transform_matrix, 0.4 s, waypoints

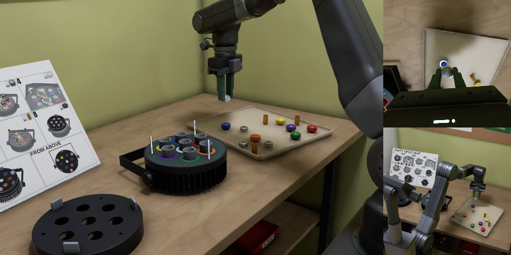R 621 -204 114, 1 -1 -100, -2 -100 1, 28. Base. Camera -49 677 414, 64 -69 -34, -74 -67 -4
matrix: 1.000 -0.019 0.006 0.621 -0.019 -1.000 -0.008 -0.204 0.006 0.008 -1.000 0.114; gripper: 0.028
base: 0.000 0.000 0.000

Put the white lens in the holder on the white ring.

matrix: 0.999 -0.054 0.002 0.565 -0.053 -0.999 -0.005 -0.054 0.002 0.005 -1.000 0.147; gripper: 0.000
